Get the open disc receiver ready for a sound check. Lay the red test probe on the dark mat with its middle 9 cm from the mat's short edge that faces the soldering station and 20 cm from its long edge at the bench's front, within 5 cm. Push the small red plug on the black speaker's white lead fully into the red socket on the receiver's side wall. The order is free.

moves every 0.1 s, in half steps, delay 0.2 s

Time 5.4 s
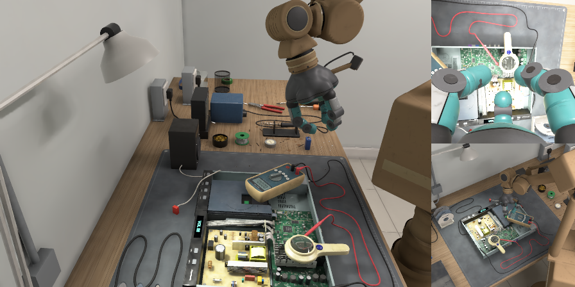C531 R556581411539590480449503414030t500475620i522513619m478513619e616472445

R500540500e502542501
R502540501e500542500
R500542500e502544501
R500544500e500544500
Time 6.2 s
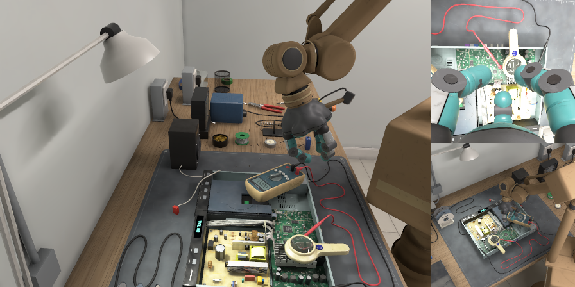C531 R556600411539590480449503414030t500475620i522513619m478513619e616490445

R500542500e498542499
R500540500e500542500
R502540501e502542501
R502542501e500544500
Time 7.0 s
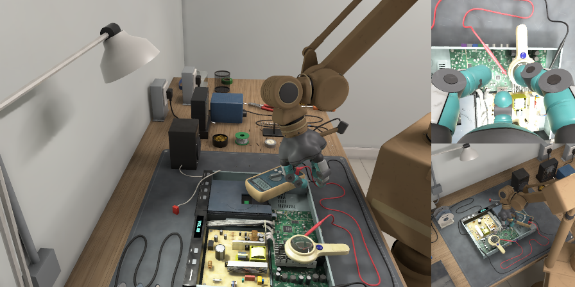C531 R556618411539590480449503414030t500475620i522513619m478513619e616508445

R500540500e500540500
R500538500e502540501
R502538501e502540501
R502534501e504540501
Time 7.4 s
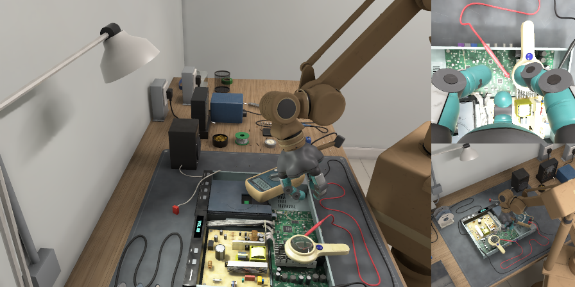C531 R556627411539590480449503414030t500475620i522513619m478513619e616517445

R500528500e506536502
R500518500e504524501
hold
hold
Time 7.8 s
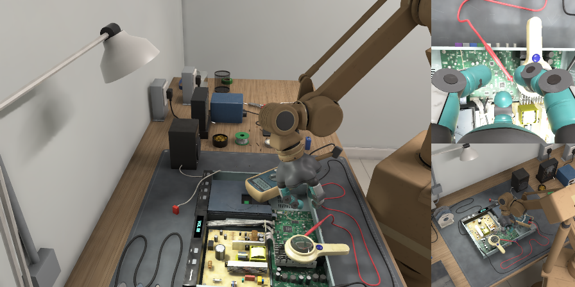C531 R556633411539590480449503414030t500475620i522513619m478513619e617525445

hold
hold
hold
R501518498
R502536497
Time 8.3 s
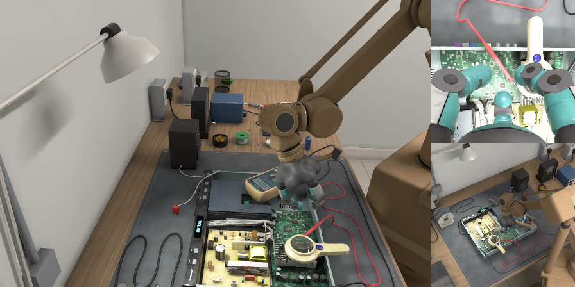C531 R556634411539590480449503414030t500475620i522513619m478513619e617526445

R502552494499498502500
R503558492
R504560495499498502500
R502556497
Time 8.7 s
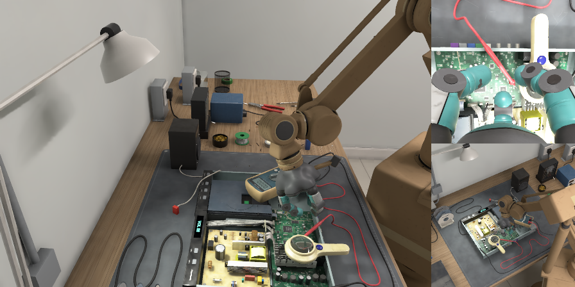C531 R557640410539590480449503414030t500475620i522513619m478513619e614529444

R502548497
R501542498
R500534500
R500526500
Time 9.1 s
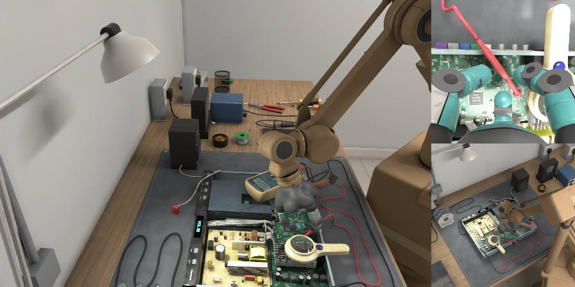C531 R557652409539590480450502414030t500475620i522513619m478513619e608535442

R500514500
hold
hold
hold
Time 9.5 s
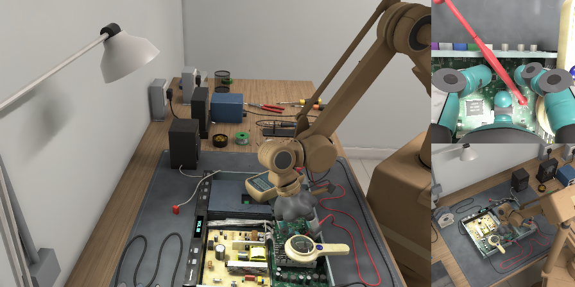C531 R557657409539590480450502414030t500475620i522513619m478513619e605539441

Rt500504500i498499500m502499500
Rt500507500i494497503m505497503
Rt500510500i491495502m509495502
Rt500506500i494496502m506497503
Rt500505500i493496499m507496500
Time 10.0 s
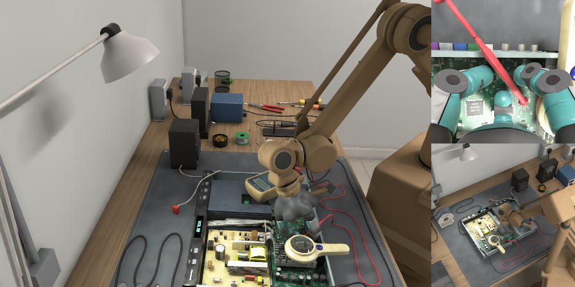C531 R557657409539590480450502414026t500477620i521512620m479512620e605539441

Rt500502499
Rt500505497i492496496m507496496
Rt500507495i488493493m511494493
R500494503t500507495i488493491m508495494
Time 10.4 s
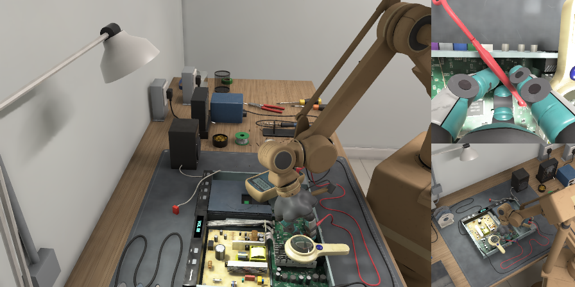C531 R557657409539590480450502414014t500484620i516509623m485509623e605539441

R497484508t500505497i489494493m506497495
R493470512t500502499i490494494m502499498
R494458515t500501500i492495495m501500499
R496448519t500500499i492496496m500500499
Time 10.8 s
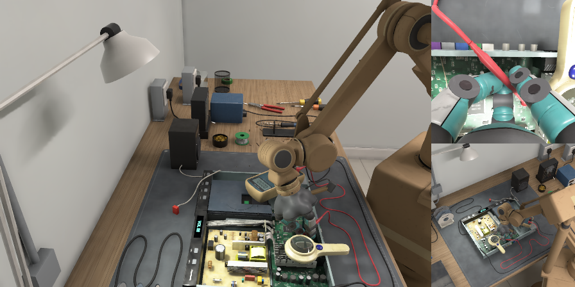C531 R557656410539590480450502414005t500488617i516509623m492505619e606538441

R500440520t500499500i493496496m499501500
R503440520i494496496
R504444518m499501500
R502458514
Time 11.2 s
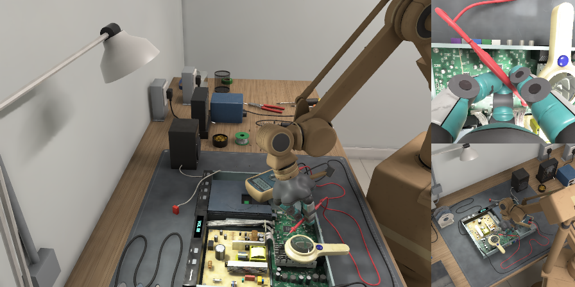C531 R556646414539590480450502414007t500487617i516509623m491505619e610532445

hold
Rt500501500i493496496
R500500500
hold
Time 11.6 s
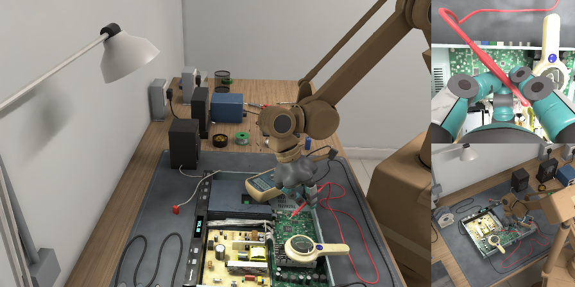C531 R556637416539590480450502414007t500487617i516509623m491505619e615527447

hold
R503490512500500503500i494496497m499501500
R506476529502498507500
R509466552506498509500t500499500m498501500
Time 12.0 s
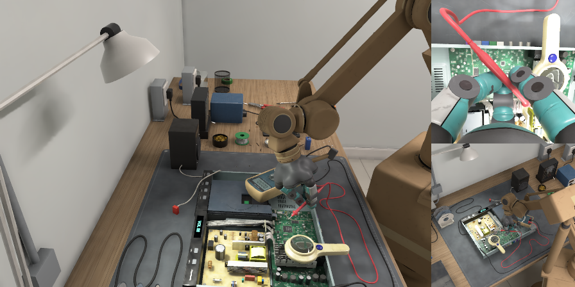C531 R556637416539590480450502414007t500487618i516509623m491505619e615527447

R511464568507500510500
R513466582508500513500
R516466592508500513500t500501500i493496496m499500500
R517470598509500514500t500502499i491495495m501499499
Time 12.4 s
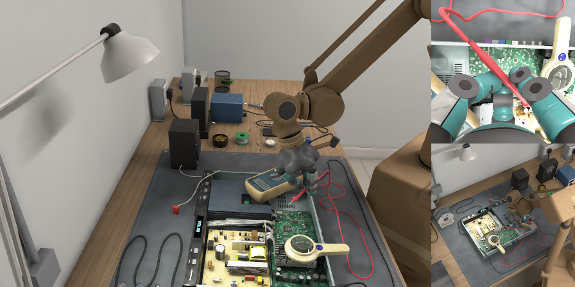C531 R558632426534593483450502413007t500487618i516509623m491505620e622521451

R517474600509500514500i491495494m502499498
R517480603510498517500i491495495
R519484604511498518500m501500499
R520500603511500518500i492495495
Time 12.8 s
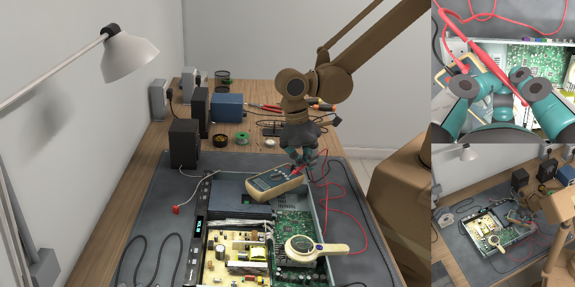C531 R561626446524596488450501414006t500487618i516509623m491505619e633514458

R519516602511500518500m500500499
R516538595511500516500
R516556585509500514500
R515568574507500510500i492496496
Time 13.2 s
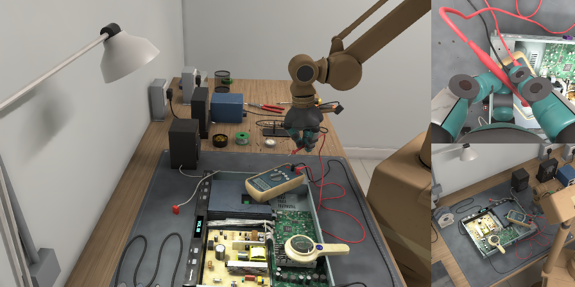C531 R565625467511599494450501413006t500487617i516509623m492505619e642511463

R512572567507498508500
R510570560
R510566553503500502500
R509560544
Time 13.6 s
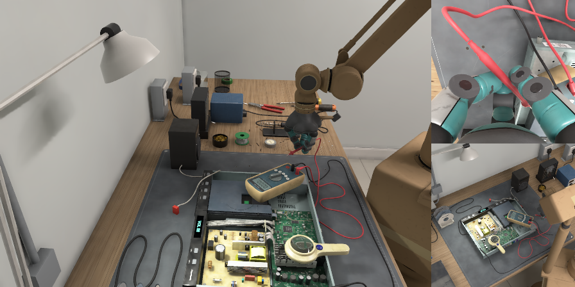C531 R568639483503600499451501413006t500487617i516509623m492505619e635514469

R505556536502500501500
R504552528
R504546521
R503540512
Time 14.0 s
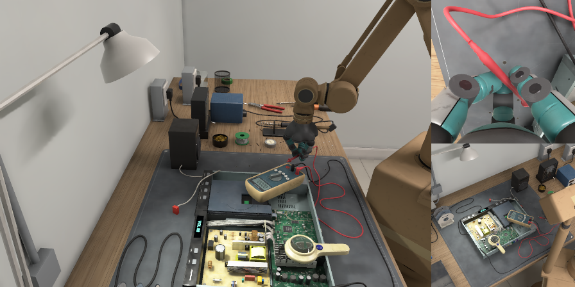C531 R570652493502600500451501413007t500487617i516509623m492505619e625520476

R501534508
R499528504t500499501i494497497m498501501
R500520503
R500512500
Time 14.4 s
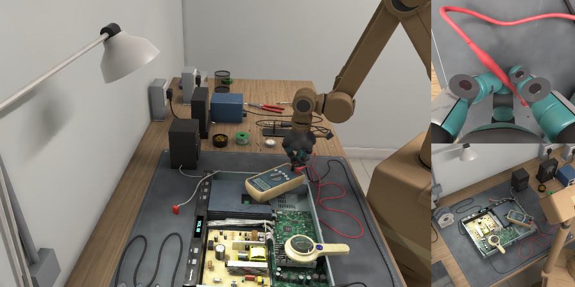C531 R570661496502600501451501413007t500487617i516509623m491505619e617526480

hold
hold
hold
Ri495497497m497502501
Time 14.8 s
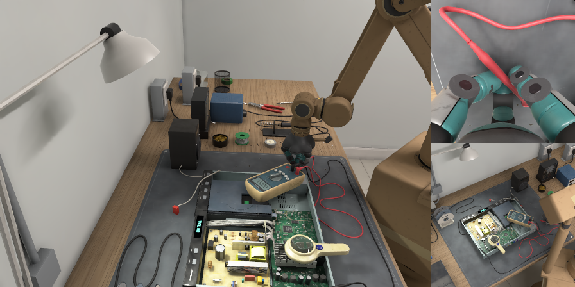C531 R570664496502600501451501413008t500487618i516509623m491505620e615529481

Rt500496500i498499497m494503501
Rt500489502i505503499m491505501
Rt500488502i507504497m487507501
Rt500490501i509505498m487507500
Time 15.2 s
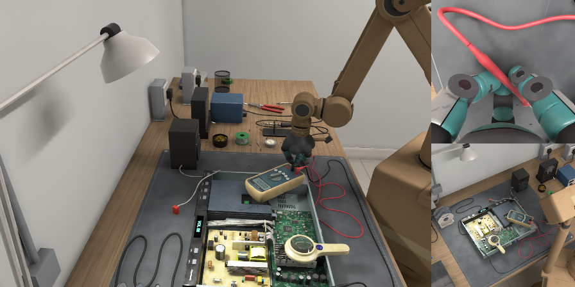C531 R570664496502600501451501413010t500485618i516509622m489506620e615529480

Rt500495500i505503498m491505499
hold
Rm498501500
R500494500
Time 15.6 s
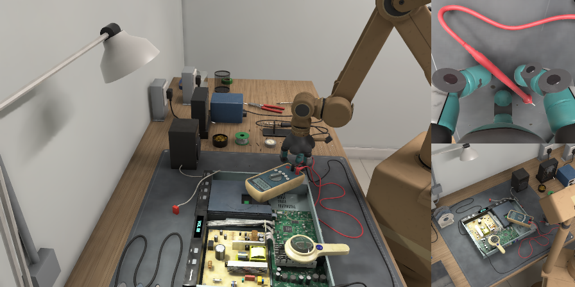C531 R570664496502600501451501413030t500474620i522513619m479512619e615529480

R497482498
R489468494500498500500
R476456489499494502500
R459452482498490503500
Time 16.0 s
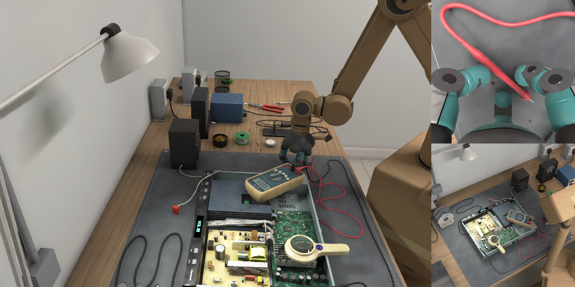C531 R570661496502600501451501413032t500474620i523513619m477513620e616527480

R440450473495484506500
R428450466492478507500
R418450463491472508500
R411452458492468511500
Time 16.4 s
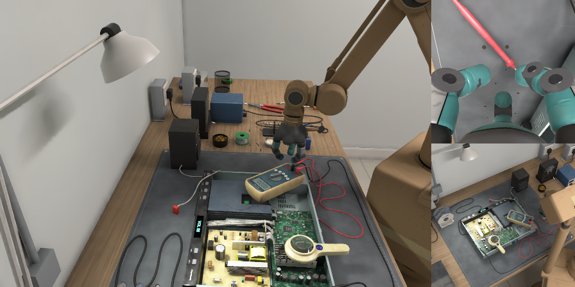C531 R560651492499600498459498409032t500474620i523513619m477513620e621523476

R406458455492466511500
R404466451492468511500
R404476448493472510500
R405484443494476511500
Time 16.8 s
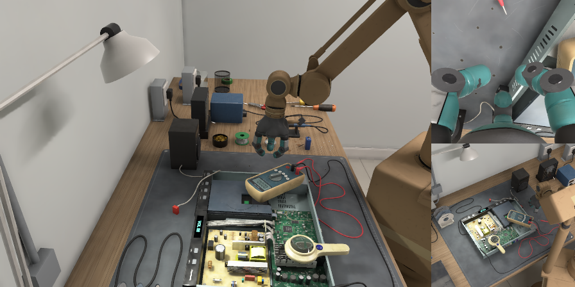C531 R541642483494600492481491402032t500474620i523513619m477513620e621522472

R404492441496480509500
R404498441496482509500
R404502441496484509500
R404506441497484508500
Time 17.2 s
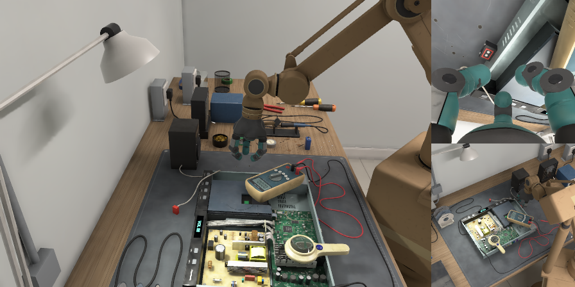C531 R521639472491599487498487401032t500474620i523513619m477513620e614527469

R406512439497486508500
R406516439497486508500
R409518442497486508500
R415518446497488508500
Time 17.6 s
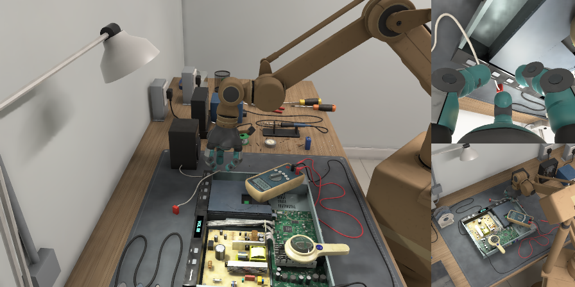C531 R502640459488598484509485402032t500474620i523513619m477513620e604537465

R423520450497488508500
R432520454498488506500
R438522459498488506500
R445522464498488509500
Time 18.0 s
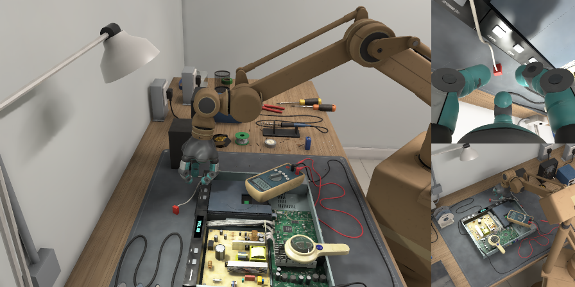C531 R485644449485597481519484403032t500474620i523513619m477513620e594551460

R454522471498488509500
R462522477498488509500
R470524483498486509500
R481520488497486508500
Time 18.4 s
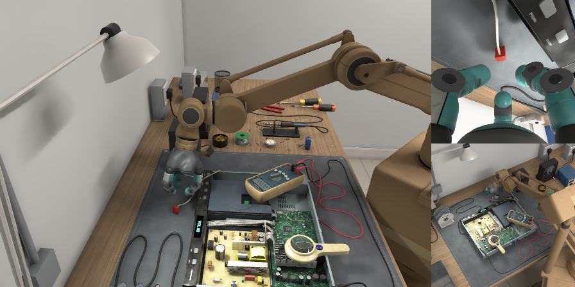C531 R474648441483596479528484405032t500474620i523513619m477513620e587565458

R492512494
hold
hold
R501514496500488500500
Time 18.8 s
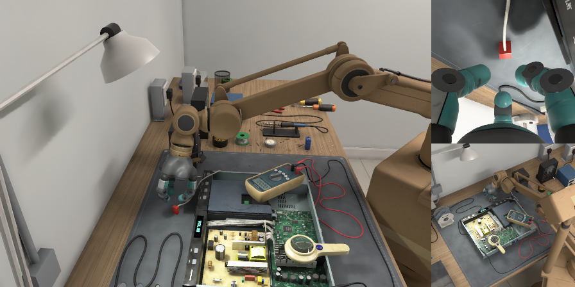C531 R470652439481595476536484408032t500474620i523513619m477513620e585572457

R500530493498480499500
R499538492497482498500
R498536493498490499500
R499530494500494500500
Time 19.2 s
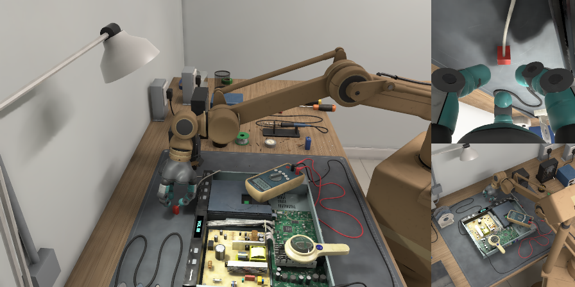C531 R470656438483595474544483412032t500474620i523513619m477513620e584576457

R499522494
R500512497
hold
hold
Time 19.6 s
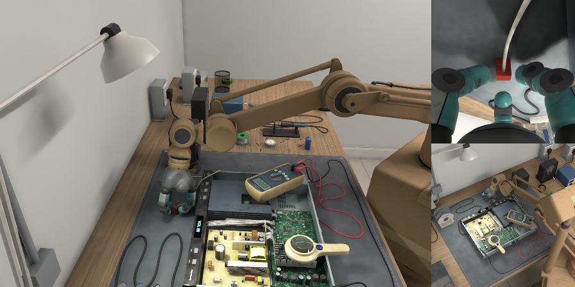C531 R470662437485595473547483413032t500474620i523513619m477513620e583583457

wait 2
Rt500502500i499500500m502499500
Rt500505500i496498500m504497500
hold
Rt500503500i497499500m502499500
Rt500503498i496498498m505497497
Rt500501500i499500500m501499500
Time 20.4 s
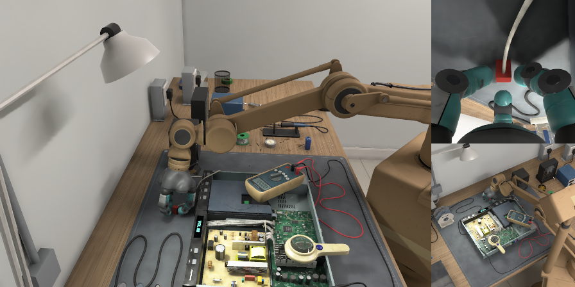C531 R470662437485595473547483413026t500477620i521512620m480512620e583584457

R502496501t500502499i498499499m502499499
R502488501t500503499i496498498m504498498
R503480502t500500501i500500501m500500501
R502470504t500499501m499501501
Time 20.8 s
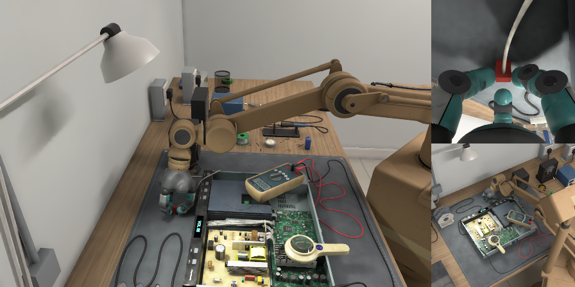C531 R470662437485595473547483413021t500479619i519511619m482510619e583583457

R504462505
R504460505
R504464505
R502478504
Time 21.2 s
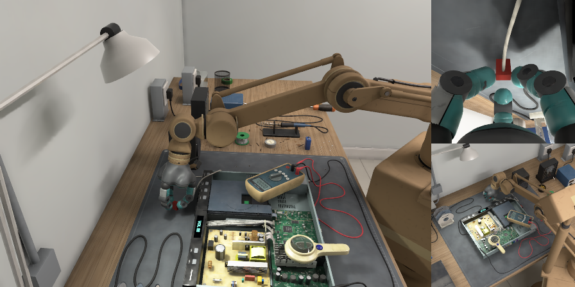C531 R470656438485595473547483413021t500479620i519511620m482510619e583579457

hold
hold
hold
R500514497497500500500t500497500i502501500m497502500
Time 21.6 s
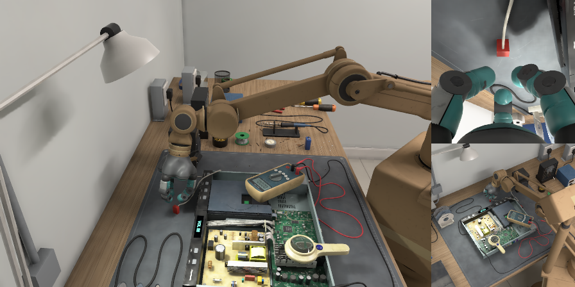C531 R470652439485595473547483413022t500479620i519511620m482511620e584575458

R499528494494498501500t500496500i503502500m496502500
R498538496493498500500t500496500
R500536497
R500532497
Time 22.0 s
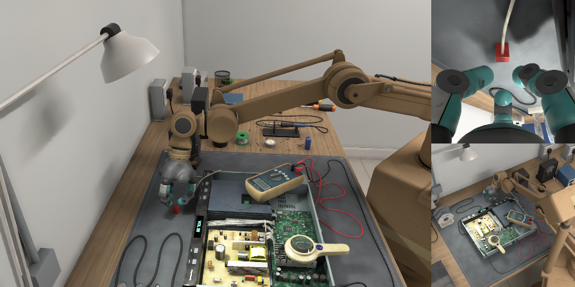C531 R470655438485594470548481414026t500476620i520512620m480512619e584577458

R500524497
R500512500
hold
hold
